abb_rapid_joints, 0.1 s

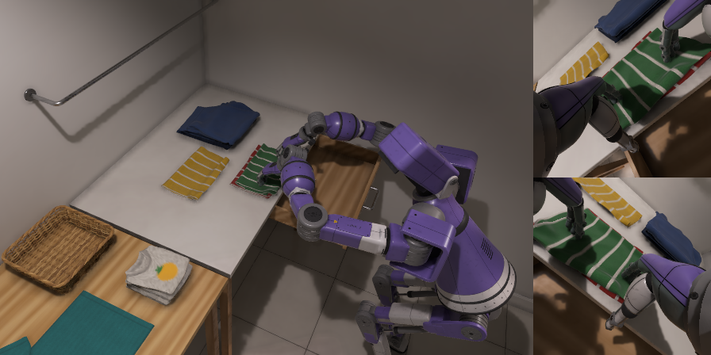R joints 115 33 -67 77 64 -77 28, 670 -137 846, -13 -1 -99, 96 24 -13, 90, tips 15 -6 125, 21 99 126, 4 100 126, -13 100 121. L joints 123 20 -82 77 63 -78 56, 655 29 846, -13 -1 -99, -99 4 13, 90, tips 14 6 124, 21 -99 125, 5 -100 126, -12 -99 122. Torso joints 267. Base. Camera 125 1119 2032, 34 -64 -69, -86 -51 5
T_ROB_R: MoveAbsJ [114.8,32.7,-67.5,77.4,64.1,-76.6,27.9], vmax, fine, tool0;
T_ROB_R: g_MoveTo 90.1;
T_ROB_R: Set_thumb [14.8,-5.6,124.6];
T_ROB_R: Set_index [21.2,99.4,125.5];
T_ROB_R: Set_middle [3.7,99.6,125.5];
T_ROB_R: Set_ring [-12.7,100.1,121.3];
T_ROB_L: MoveAbsJ [123.5,20.3,-82.3,77.4,62.5,-78.1,56.0], vmax, fine, tool0;
T_ROB_L: g_MoveTo 90.2;
T_ROB_L: Set_thumb [14.5,6.0,124.2];
T_ROB_L: Set_index [21.4,-98.7,125.4];
T_ROB_L: Set_middle [4.7,-99.9,125.7];
T_ROB_L: Set_ring [-12.4,-99.4,121.7];
Set_torso [266.7];
Set_base [0.0,0.0,0.0];

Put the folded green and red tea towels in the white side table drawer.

T_ROB_R: MoveAbsJ [114.2,34.6,-67.0,78.3,64.8,-76.9,27.0], vmax, fine, tool0;
T_ROB_R: g_MoveTo 89.9;
T_ROB_R: Set_thumb [14.9,-4.9,124.7];
T_ROB_R: Set_index [21.3,99.4,125.5];
T_ROB_R: Set_middle [3.5,98.9,126.0];
T_ROB_R: Set_ring [-12.7,100.2,121.3];
T_ROB_L: MoveAbsJ [123.3,18.5,-82.3,76.8,62.5,-78.7,56.9], vmax, fine, tool0;
T_ROB_L: g_MoveTo 89.8;
T_ROB_L: Set_thumb [14.6,5.4,124.2];
T_ROB_L: Set_index [21.4,-98.8,125.4];
T_ROB_L: Set_middle [4.6,-98.8,125.7];
Set_base [-0.2,-0.1,0.0];
